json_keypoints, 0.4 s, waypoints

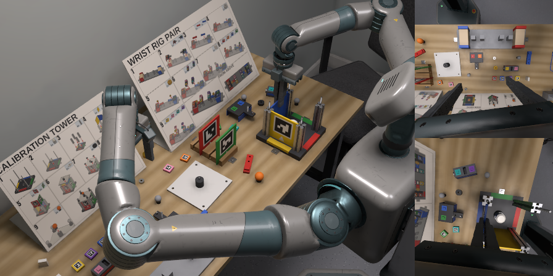R 553 -192 125, 0 1 -100, -99 -14 0, 4. L 541 420 258, 0 0 -100, -29 96 0, 128. Base. Camera -248 848 1275, 53 -46 -71, -68 -73 -3
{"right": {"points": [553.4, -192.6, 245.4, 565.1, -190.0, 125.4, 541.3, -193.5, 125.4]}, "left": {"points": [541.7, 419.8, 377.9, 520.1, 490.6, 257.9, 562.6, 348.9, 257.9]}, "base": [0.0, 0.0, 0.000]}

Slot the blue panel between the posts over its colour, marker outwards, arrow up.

{"right": {"points": [552.6, -192.0, 240.2, 562.6, -189.6, 120.2, 542.7, -192.5, 120.2]}, "left": {"points": [541.3, 420.2, 378.0, 519.8, 490.9, 258.0, 562.3, 349.1, 258.1]}, "base": [-0.2, 0.1, 0.000]}
